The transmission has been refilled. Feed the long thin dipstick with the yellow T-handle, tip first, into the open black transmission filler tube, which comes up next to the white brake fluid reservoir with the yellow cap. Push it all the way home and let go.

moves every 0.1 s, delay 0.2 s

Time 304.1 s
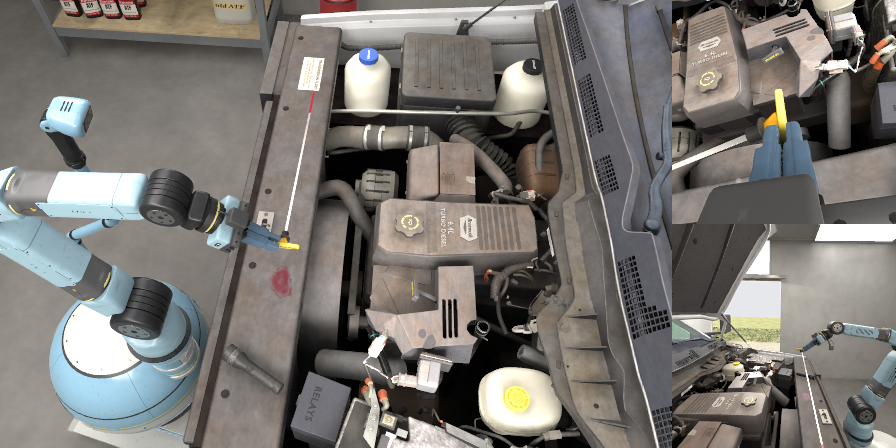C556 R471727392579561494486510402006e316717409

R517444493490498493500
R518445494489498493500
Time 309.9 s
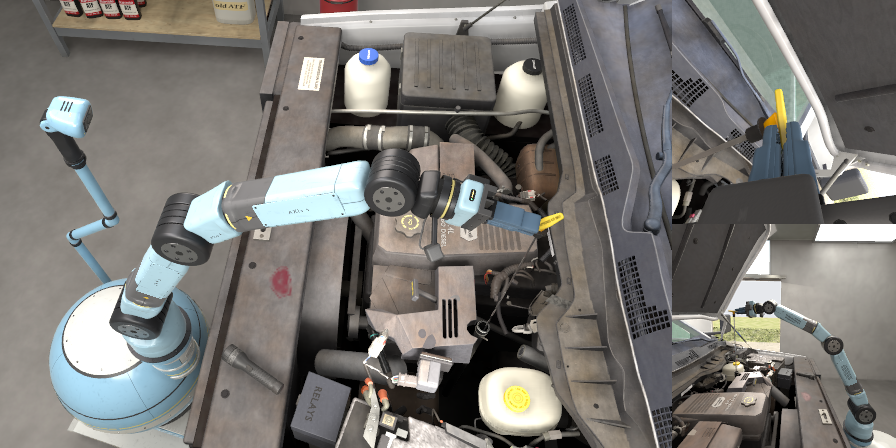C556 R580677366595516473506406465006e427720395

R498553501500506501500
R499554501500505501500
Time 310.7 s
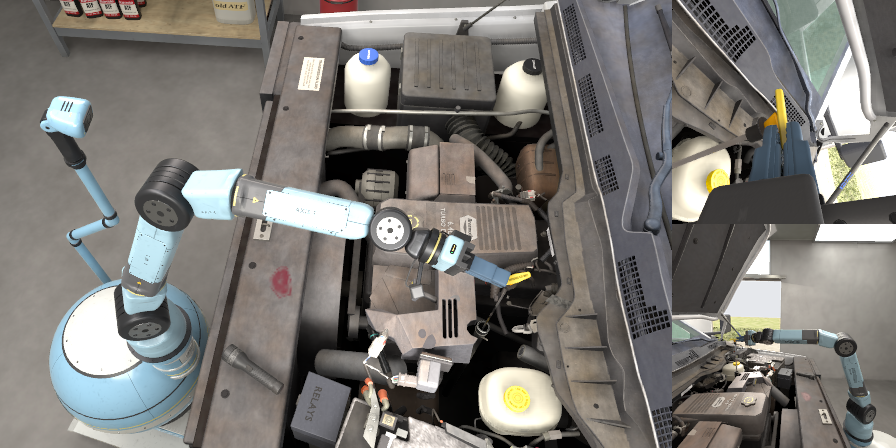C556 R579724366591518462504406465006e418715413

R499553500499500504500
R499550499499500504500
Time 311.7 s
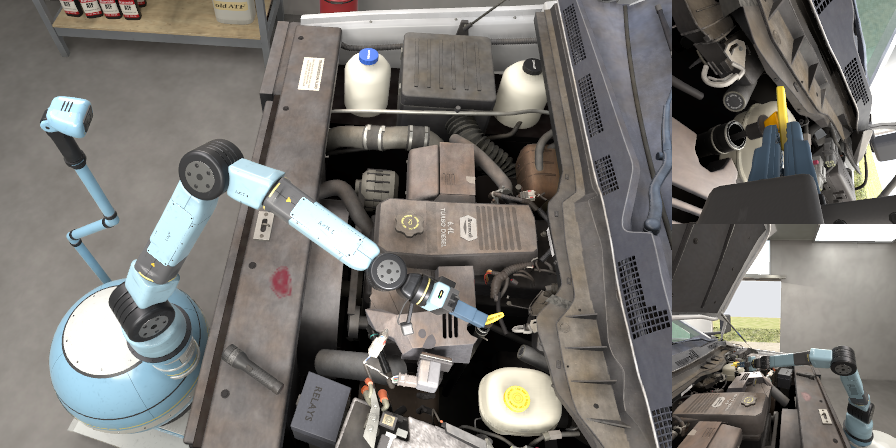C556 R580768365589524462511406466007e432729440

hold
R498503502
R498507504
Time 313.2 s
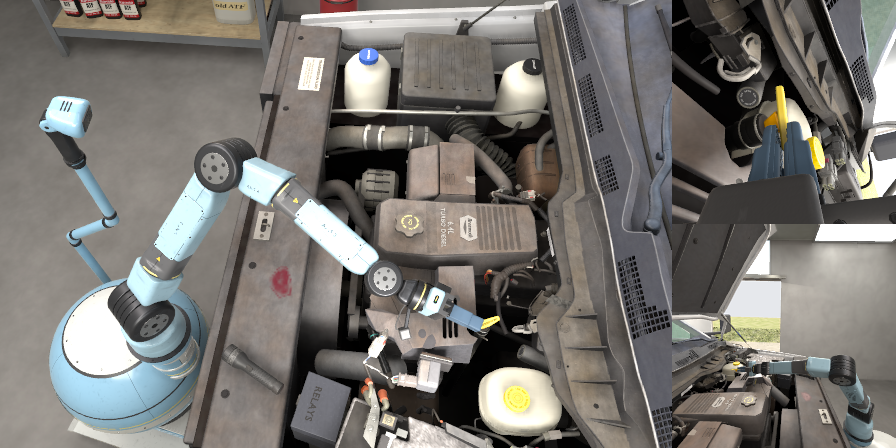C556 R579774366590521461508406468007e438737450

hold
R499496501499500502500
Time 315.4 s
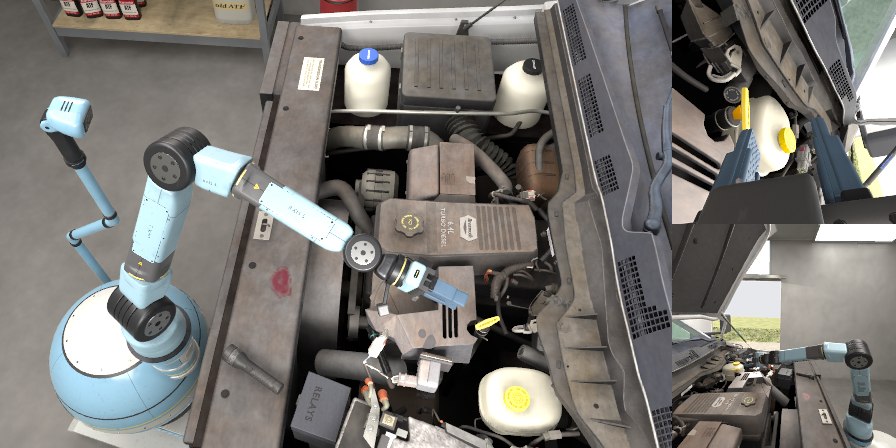C556 R566755372589524462511406467050e414719440

hold
R500499501
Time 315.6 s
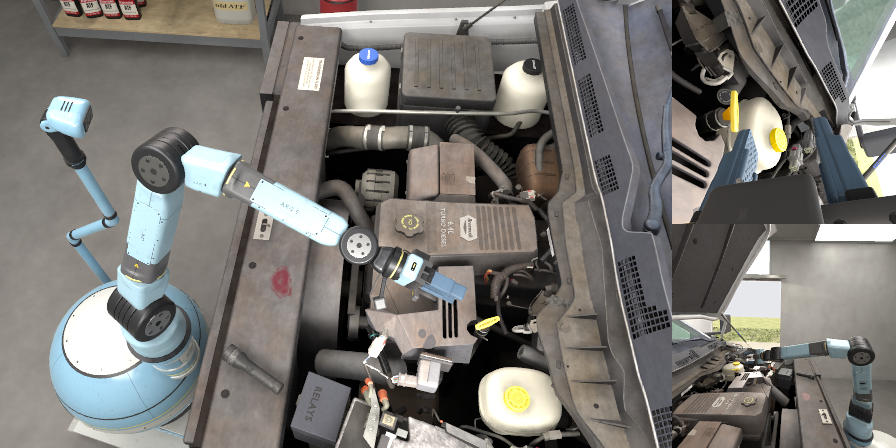C556 R564750373589524462511406467050e410717437

hold
hold
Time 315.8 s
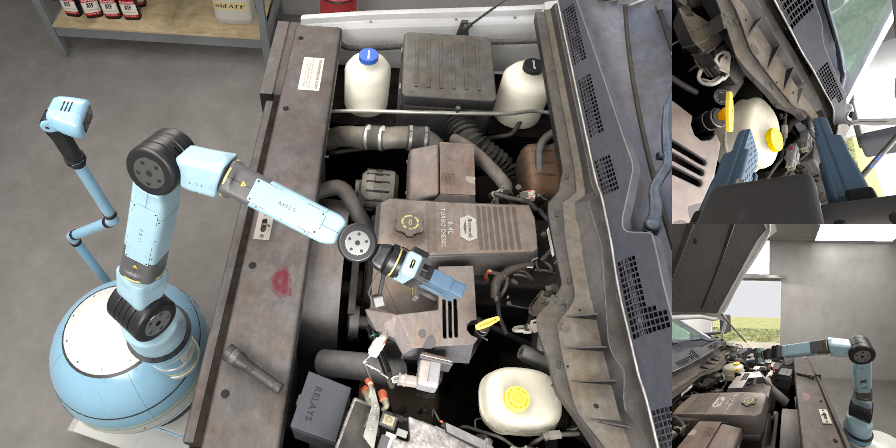C556 R564749373589524462511406467050e409716436

hold
hold
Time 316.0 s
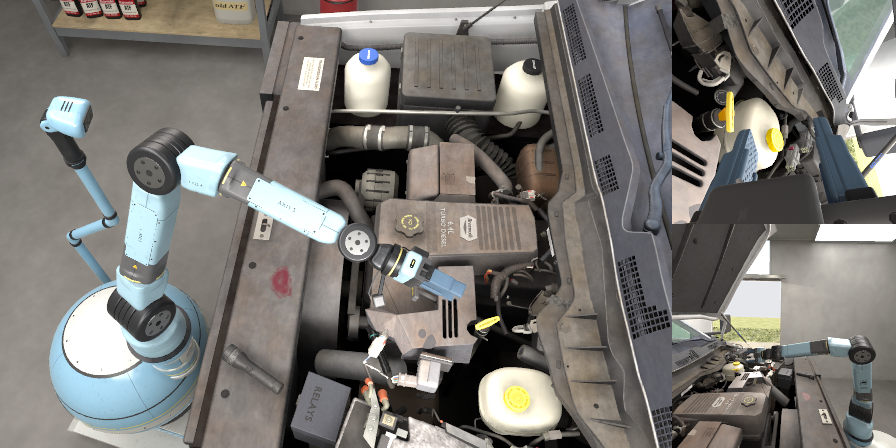C556 R564749373589524462511406467050e409716436

hold
hold
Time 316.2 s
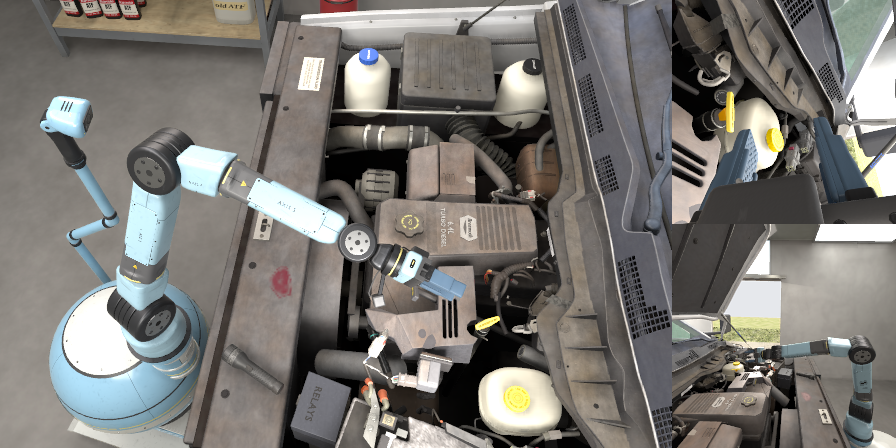C556 R564749373589524462511406467050e409716436

hold
hold
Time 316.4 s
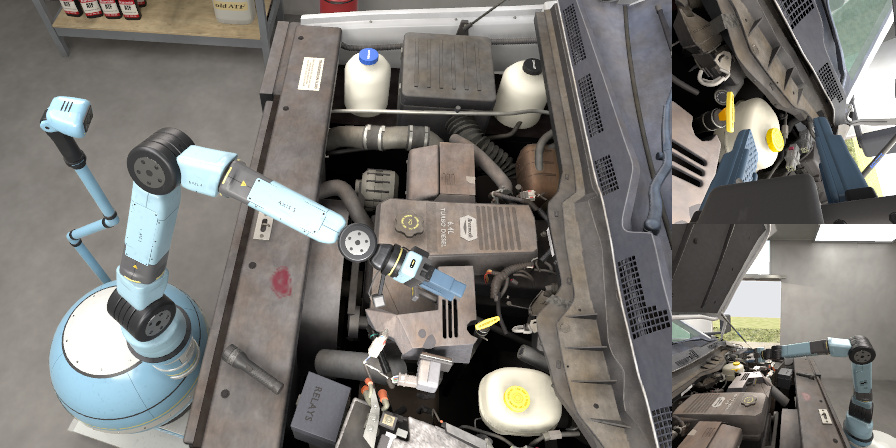C556 R564749373589524462511406467050e409716436

hold
hold
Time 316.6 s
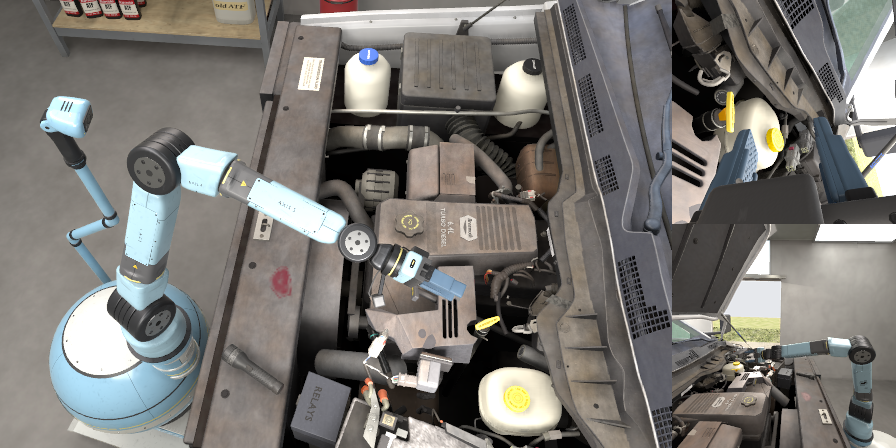C556 R564749373589524462511406467050e409716436

done
